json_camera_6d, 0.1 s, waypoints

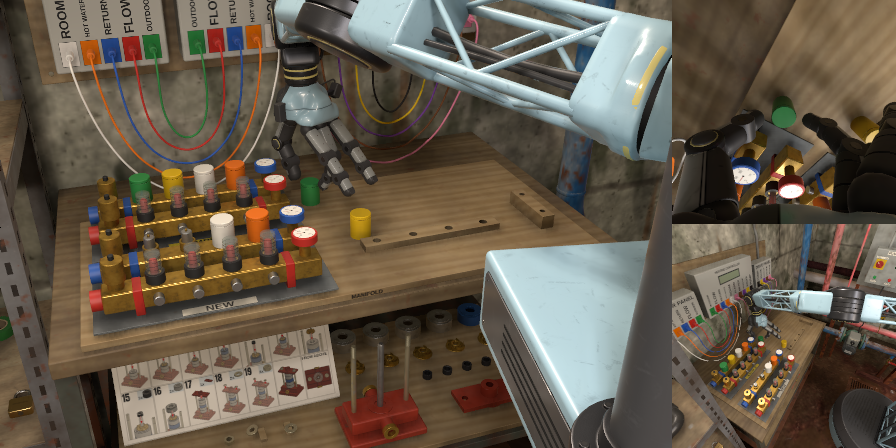R -50 -93 1340, 6 89 45, 74 27 -62, 52, tips 0 -39 176, 30 125 157, 0 36 178, -30 125 157. Camera 630, -2 -88 -48
{"arm": {"position": [-0.050, -0.093, 1.340], "rotation": [0.674, -0.369, 0.641, 0.737, 0.267, -0.621], "gripper": 0.052, "thumb": [0.000, -0.039, 0.176], "index": [0.030, 0.125, 0.157], "middle": [0.000, 0.036, 0.178], "ring": [-0.030, 0.125, 0.157]}}

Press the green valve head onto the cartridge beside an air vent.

{"arm": {"position": [-0.050, -0.080, 1.348], "rotation": [0.673, -0.366, 0.643, 0.737, 0.262, -0.623], "gripper": 0.042, "thumb": [0.000, -0.034, 0.176], "index": [0.030, 0.125, 0.157], "middle": [0.000, 0.030, 0.178], "ring": [-0.030, 0.124, 0.157]}}
